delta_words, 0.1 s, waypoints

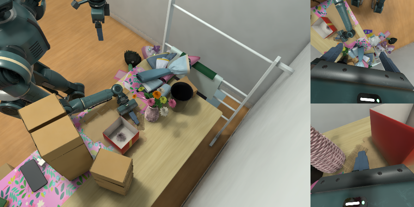R -12 1173 574, 57 37 -73, -79 0 -62, 0. L -182 733 811, 0 100 0, -9 0 100, 110. Camera 1197, 7 86 51, 100 -8 0

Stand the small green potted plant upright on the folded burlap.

R left 30 up 15 away 6 tipaway 0 L left 1 up 1
